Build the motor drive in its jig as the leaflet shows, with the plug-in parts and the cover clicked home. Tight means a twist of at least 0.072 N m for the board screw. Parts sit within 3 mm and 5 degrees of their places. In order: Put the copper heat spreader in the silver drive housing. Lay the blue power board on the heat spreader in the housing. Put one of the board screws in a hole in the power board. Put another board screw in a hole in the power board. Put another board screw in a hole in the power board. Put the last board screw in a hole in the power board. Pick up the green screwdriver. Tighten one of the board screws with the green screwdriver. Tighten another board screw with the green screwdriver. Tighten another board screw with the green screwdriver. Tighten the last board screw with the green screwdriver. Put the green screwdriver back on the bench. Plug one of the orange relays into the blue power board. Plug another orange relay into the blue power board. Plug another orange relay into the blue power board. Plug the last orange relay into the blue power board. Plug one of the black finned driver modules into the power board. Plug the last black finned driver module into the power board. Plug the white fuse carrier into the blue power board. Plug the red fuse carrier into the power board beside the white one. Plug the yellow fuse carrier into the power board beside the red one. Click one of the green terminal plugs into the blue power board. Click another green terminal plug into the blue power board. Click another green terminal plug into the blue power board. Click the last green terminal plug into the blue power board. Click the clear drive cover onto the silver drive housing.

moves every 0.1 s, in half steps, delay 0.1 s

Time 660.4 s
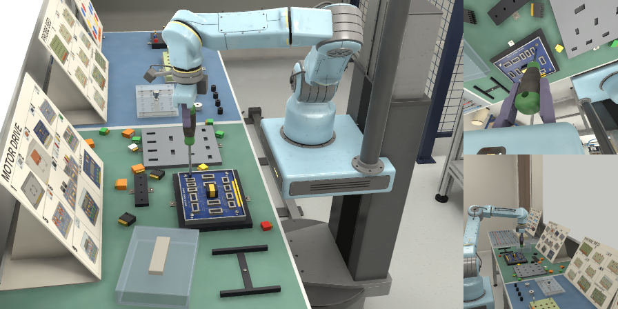C533 R482667546503600498511501599031e562614550

R498494501500492500500
R496486502500484500500
R496488502500472500500
R496496502500456500500
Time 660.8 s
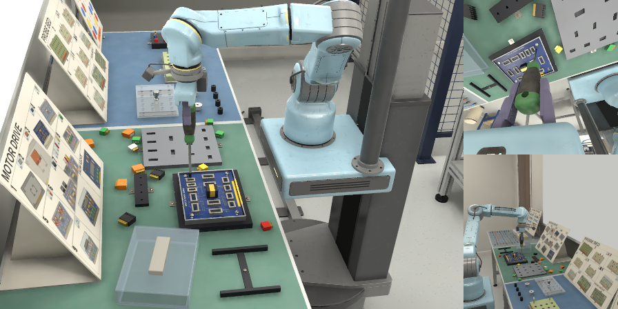C533 R482666546503600499503501600031e562612551

R494498502500430500500
R492498506498408501500
R489498505498396501500
R487500501500394500500
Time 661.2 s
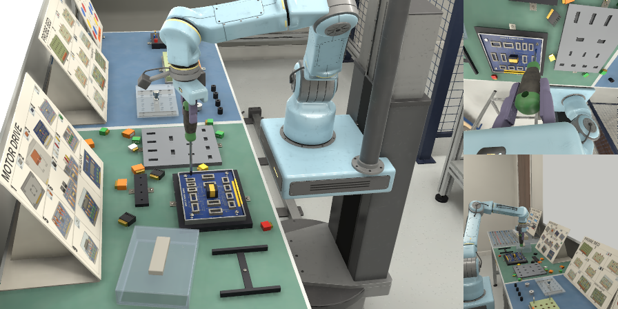C533 R480665547503600500447501585031e560605559

R488500496500394500500
R490498496500396500500
R491498495500396500500
R492500492500396500500
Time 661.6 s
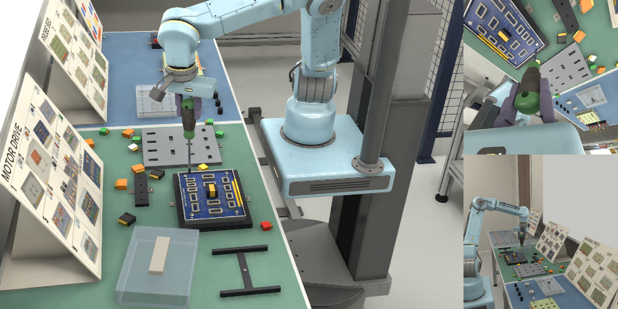C533 R478665547501600503405500530031e554597569

R494500490500398500500
R495498489500396500500
R498498490500396500500e483490522
R500500489500396500500
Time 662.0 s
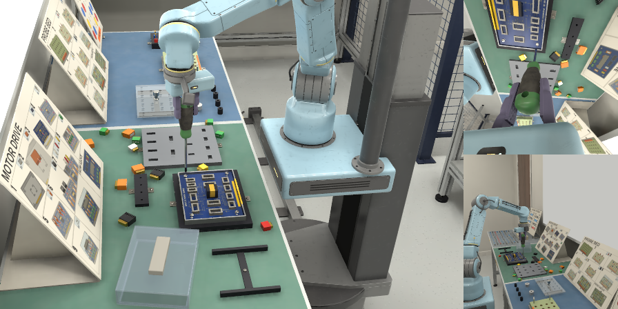C533 R477665544498600503417500444031e549593577

R504500488500398500500
R502500490500400500500
R504500494500418500500
R505500496500442500500
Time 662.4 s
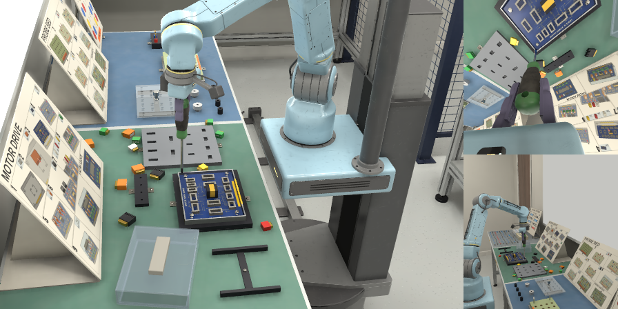C533 R477666542496600501479500402031e546591582

R503500497500470500500
R501502497500490500500
R500504500
R501506502
